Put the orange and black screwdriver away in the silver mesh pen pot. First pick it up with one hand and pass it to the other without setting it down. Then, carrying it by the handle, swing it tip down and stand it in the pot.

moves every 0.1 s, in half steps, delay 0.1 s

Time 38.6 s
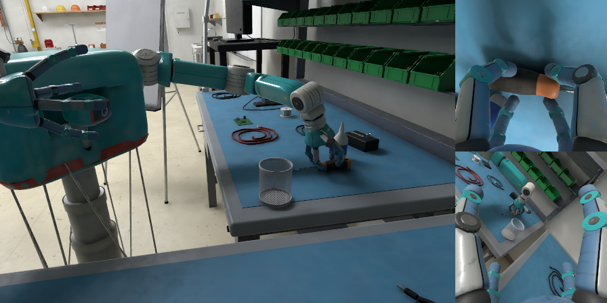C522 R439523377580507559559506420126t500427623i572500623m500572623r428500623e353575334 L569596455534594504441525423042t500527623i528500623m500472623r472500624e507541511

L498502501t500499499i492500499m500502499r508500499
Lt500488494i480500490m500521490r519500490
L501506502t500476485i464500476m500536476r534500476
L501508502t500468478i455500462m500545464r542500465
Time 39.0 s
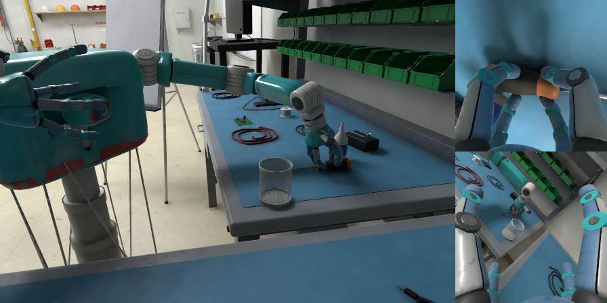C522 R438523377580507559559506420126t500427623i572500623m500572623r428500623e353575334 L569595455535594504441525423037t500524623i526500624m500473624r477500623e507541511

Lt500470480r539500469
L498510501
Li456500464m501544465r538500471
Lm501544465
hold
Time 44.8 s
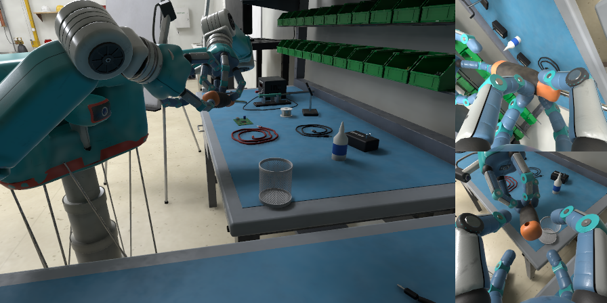C522 R486525388548537580547566441061t500463623i537500623m500537623r463500623e401544341 L494532410502561421473577558012t500520621i504500613m500495613r477500623e508522518

R514522531522498488500t500512500i488500500m500488500r512500500 Lr541496464
R517520535518498489500t500512500i488500500m500488500r512500500 Lr541496464
R517516535513498493500t500512500i488500500m500488500r512500500 Lr541496464
R514512529t500507500i493500500m500499500r507500500 Lr541496464
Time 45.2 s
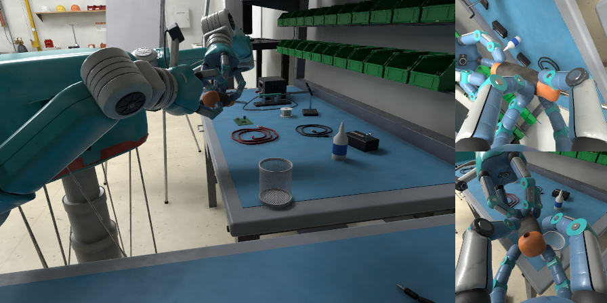C522 R490529395549523584552570451032t500479623i523500623m500524624r477500623e402554347 L494532410502561421473576558012t500520621i504500613m500495613r477500623e508522518

R508504523t500502498i494500497m500493497r506500497 Lr541496464
R505500517m500494496 Lr541496464
Lr541496464
Lr541496464
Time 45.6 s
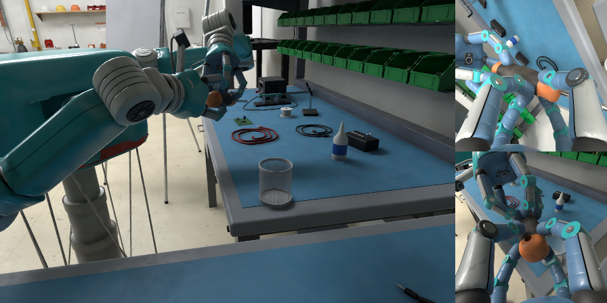C522 R491530397549522584552570451030t500481621i518500621m500524622r478500621e403554348 L495532411503562421473576559012t500520621i504500613m500495613r477500623e508522519

Ri500500499 Lr541496464
Lr541496464
Rr504500499 Lr541496464
Lr541496464
Lr541496464
Lr541496463
Lr541496463
Lr541496463
Lr541496463
Lr541496463
Lr541496463
Lr541496463
Lt500477487r541496463
Lr541496463
Lr541496463
Lr541496463
Lr541496463
Lr541496463
Lr541496463
Lr541496463
Lr541496463
Lr541496463
Lr542496462
Lr542496462
Lr542496462
Lr542496462
Lr542496462
Lr542496462
Lr542496462
Lr542496462
Lr542495462
Lr542495462
Lt499478488r542495462
Lt499478488r542495462
Lt499478488r542495462
Lr542495462
Lr542495462
Lt499478488r542495462
Lt499478488r542495461
Lt499478488r542495461
Lt499478488r542495461
Lt499478488r542495461
Lt499478488r542495461
Lt499478488r542495461
Lt499478488r542495461
Lt499478488r542495461
Lt499478488r542495461
Lt499478488r542495461
Lt499478488r542495461
Lt499478488r542495461
Lt499478488r542495461
Lt499478488r542495461
Lt499478488r542495461
Lr542495461
Lr542495461
Lr542495461
Lt499479489r542495461
Lt499479489r542495461
Lt499479489r542495461
Lt499479489r542495461
Lt499479488r542495460
Lt499479488r542495460
Lt499479489r542495460
Lt499479489r542495460
Lt499479489r542495460
Lt499479489r542495460
Lt499479489r542495460
Lt499479489r542495460
Lt499479489r542495460
Lt499479489r542495460
Lt499479489r542495460
Lt499479489r542495460
Lt499479489r542495460
Lt499479489r542495460
Lt499479489r542495460
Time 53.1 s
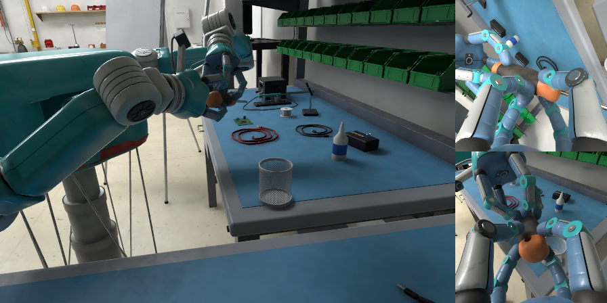C522 R491530397549522584552570451030t500481621i518500620m500523622r478500621e403554348 L495532411503562421473576559012t500521622i504500613m500495613r477500623e508522519

Lt499479489r542495460
Lt499479489r542495460
Lt499479489r542495460
Lt499479489r542495460
Lt499479489r542495460
Lt499479489r542495460
Lt499479489r542495460
Lt499479489r542495459
Lt499480489r542495459
Lt499480489r542495459
Lt499480489r542495459
Lt499480490r542495460
Lt499480490r542495460
Lt499480489r542495459
Lt499480489r542495459
Lt499480489r542495459
Lt499480489r542495459
Lt499480489r542495459
Lt499480490r542495459
Lt499480490r542495459
Lt499480490r542494459
Lt499480490r542494459
Lt499480490r542494459
Lt499480490r542494459
Lt499480490r542494459
Lt499480490r542494459
Lt499480490r542494459
Lt499480490r542494459
Lt499480490r542494459
Lt499480490r542494459
Lt499480490r542494459
Lt499480490r542494459
Lt499480490r542494459
Lt499480490r542494459
Lt499480490r542494459
Lt499480490r542494459
Lt499480490r542494459
Lt499480490r542494459
Lt499480490r542494459
Lt499480490r542494459
Lt499480490r542494459
Lt499480490r542494459
Lt499480490r542494459
Lt499480490r542494459
Lt499480490r542494459
Lt499480490r542494459
Lt499480490r542494459
Lt499480490r542494459
Lt499480490r542494459
Lt499480490r542494459
Lt499480490r542494459
Lt499480490r542494459
Lt499480490r542494459
Lt499480490r542494459
Lt499480490r542494459
Lt499480490r542494459
Lt499480490r542494459
Lt499480490r542494459
Lt499480490r542494459
Lt499480490r542494459
Lt499480490r542494459
Lt499480490r542494459
Lt499480490r542494459
Lt499480490r542494459
Lt499480490r542494459
Lt499480490r542494459
Lt499480490r542494459
Lt499480490r542494459
Lt499480490r542494459
Lt499480490r542494459
Lt499480490r542494459
Lt499480490r542494459
Lt499480490r542494459
Lt499480490r542494459
Lt499480490r542494459
Lt499480490r542494459
Lt499480490r542494459
Lt499480490r542494459
Lt499480490r542494459
Lt499480490r542494459
Lt499480490r542494459
Lt499480490r542494459
Lt499480490r542494459
Lt499480490r542494459
Lt499480490r542494459
Lt499480490r542494459
Lt499480490r542494459
Lt499480490r542494459
Lt499480490r542494459
Lt499480490r542494459
Lt499480490r542494459
Lt499480490r542494459
Lt499480490r542494459
Lt499480490r542494459
Lt499480490r542494459
Lt499480490r542494459
Lt499480490r542494459
Lt499480490r542494459
Lt499480490r542494459
Lt499480490r542494459
Lt499480490r542494459
Lt499480490r542494459
Lt499480490r542494459
Lt499480490r542494459
Lt499480490r542494459
Lt499480490r542494459
Lt499480490r542494459
Lt499480490r542494459
Lt499480490r542494459
Lt499480490r542494459
Lt499480490r542494459
Lt499480490r542494459
Lt499480490r542494459
Lt499480490r542494459
Lt499480490r542494459
Lt499480490r542494459
Lt499480490r542494459
Lt499480490r542494459
Lt499480490r542494459
Lt499480490r542494459
Lt499480490r542494459
Lt499480490r542494459
Lt499480490r542494459
Lt499480490r542494459
Lt499480490r542494459
Lt499480490r542494459
Lt499480490r542494459
Lt499480490r542494459
Lt499480490r542494459
Lt499480490r542494459
Lt499480490r542494459
Lt499480490r542494459
Lt499480490r542494459
Lt499480490r542494459
Lt499480490r542494459
Lt499480490r542494459
Lt499480490r542494459
Lt499480490r542494459
Lt499480490r542494459
Lt499480490r542494459
Lt499480490r542494459
Lt499480490r542494459
Lt499480490r542494459
Lt499480490r542494459
Lt499480490r542494459
Lt499480490r542494459
Lt499480490r542494459
Lt499480490r542494459
Lt499480490r542494459
Lt499480490r542494459
Lt499480490r542494460
Lt499480490r542494460
Lt499480490r542494460
Lt499480490r542494460
Lt499480490r542494460
Lt499480490r542494460
Lt499480490r542494460
Lt499480490r542494460
Lt499480490r542494460
Lt499480490r542494460
Lt499480490r542494460
Lt499480490r542494460
Lt499480490r542494460
Lt499480490r542494460
Lt499480490r542494460
Lt499480490r542494460
Lt499480490r542494460
Lt499480490r542494460
Lt499480490r542494460
Lt499480490r542494460
Lt499480490r542494460
Lt499480490r542494460
Lt499480490r542494460
Lt499480490r542494460
Lt499480490r542494460
Lt499480490r542494460
Lt499480490r542494460
Lt499480490r542494460
Lt499480490r542494460
Lt499480490r542494460
Lt499480490r542494460
Lt499480490r542494460
Lt499480490r542494460
Lt499480490r542494460
Lt499480490r542494460
Lt499480490r542494460
Lt499480490r542494460
Lt499480490r542494460
Lt499480490r542494460
Lt499480490r542494460
Lt499480490r542494460
Lt499480490r542494460
Lt499480490r542494460
Lt499480490r542493460
Lt499480490r542493460
Lt499480490r542493460
Lt499480490r542493460
Lt499480490r542493460
Lt499480490r542493460
Lt499480490r542493460
Lt499480490r542493460
Lt499480490r542493460
Lt499480490r542493460
Lt499480490r542493460
Lt499480490r542493460
Lt499480490r542493460
Lt499480490r542493460
Lt499480490r542493460
Lt499480490r542493460
Lt499480490r542493460
Lt499480490r542493460
Lt499480490r542493460
Lt499480490r542493460
Lt499480490r542493460
Lt498480490r542493460
Lt498480490r542493460
Lt498480490r542493460
Lt498480490r542493460
Lt498480490r542493460
Lt498480490r542493460
Lt498480490r542493460
Lt498480490r542493460
Lt498480490r542493460
Lt498480490r542493460
Lt498480490r542493460
Lt498480490r542493460
Lt498480490r542493460
Lt498480490r542493460
Lt498480490r542493460
Lt498480490r542493460
Lt498480490r542493460
Lt498480490r542493460
Lt498480490r542493460
Lt498480490r542493460
Lt498480490r542493460
Lt498480490r542493460
Lt498480490r542493460
Lt498480490r542493460
Lt498480490r542493460
Lt498480490r542493460
Lt498480490r542493460
Lt498480490r542493460
Lt498480490r542493460
Lt498480490r542493460
Lt498480490r542493460
Lt498480490r542493460
Lt498480490r542493460
Lt498480490r542493460
Lt498480490r542493460
Lt498480490r542493460
Lt498480490r542493460
Lt498480490r542493460
Lt498480490r542493460
Lt498480490r542493460
Lt498480490r542493460
Lt498480490r542493460
Lt498480490r542493460
Lt498480490r542493460
Lt498480490r542493460
Lt498480490r542493460
Lt498480490r542493460
Lt498480490r542493460
Lt498480490r542493460
Lt498480490r542493460
Lt498480490r542493460
Lt498480490r542493460
Lt498480490r542493460
Lt498480490r542493460
Lt498480490r542493460
Rt500498500i501500500m500495499r503500500 Lt498480490r542493460
Rt500494501i506500501m500501500r498500501 Lt498480490r542493460
Rt500490502i511500503m500506501r492500502 Lt498480490r542493460
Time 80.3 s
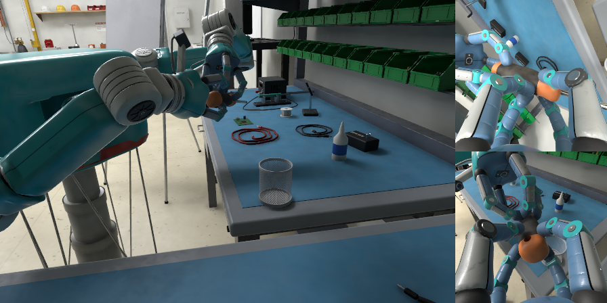C522 R491530397549522584552570451032t500479621i519500620m500523622r478500621e403554348 L495532411503562421473576559013t500521622i504500613m500495613r477500623e508522519

Rt500490502i512500503m500508502r490500503 Lt498480490r542493460
Rt500493501i509500502m500509502r491500502 Lt498480490r542493460
Rm500509503r495500501 Lt498480489m500519485r542493460
Rm500504501r498500500 Lt498480489r541493460
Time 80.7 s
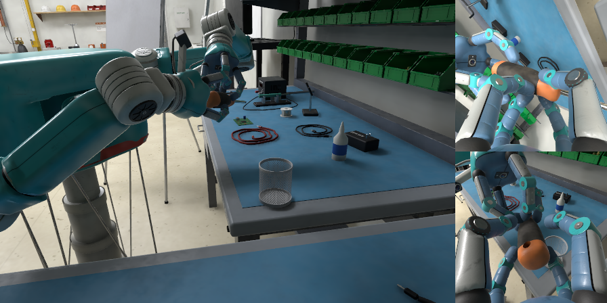C522 R491530398549522584553570451050t500469623i531500623m500532623r468500623e403554348 L494532410502561421473576558013t500521622i504500613m500495614r478500623e508522518

Rm500501500 Lt498480489r541493460
Rm500499500 Lt498480489r541493460
R498500501 Lt498480489r541493460
Rm500499500 Lt498480489r541493460
R498500501 Lt498480489r541493460
Lt498480489r541493460
